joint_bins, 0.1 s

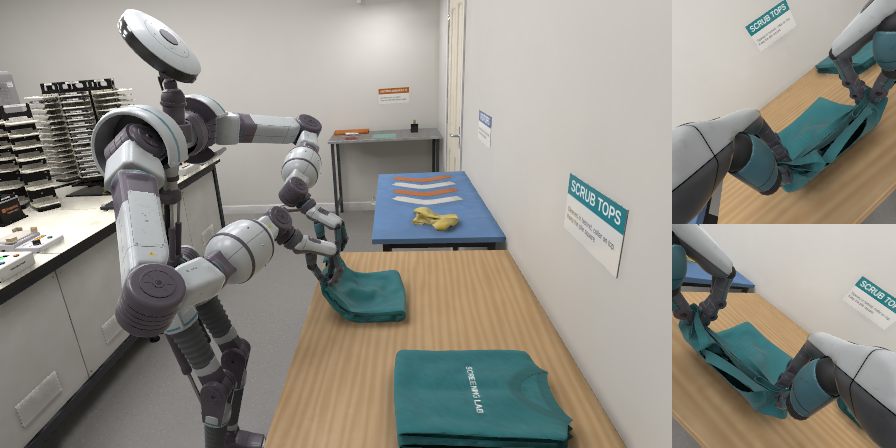R joints 46 55 -69 136 13 -72 67, 489 -114 133, 12 4 -99, 97 21 13, 0, tips 22 45 153, 31 64 155, 6 62 153. L joints 87 51 -115 136 12 -71 95, 483 94 137, 13 -3 -99, -97 20 -13, 0, tips 22 -46 153, 29 -66 155, 6 -63 153. Torso joints 559. Base. Camera 695 -1318 763, -13 93 -35, 99 11 -7

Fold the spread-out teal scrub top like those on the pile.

133 128 131 130 137 123 126 0 128 128 128 128 128 128 128 128 128 134 129 130 129 138 130 125 1 128 128 128 128 128 128 128 128 128 127 128 128 128
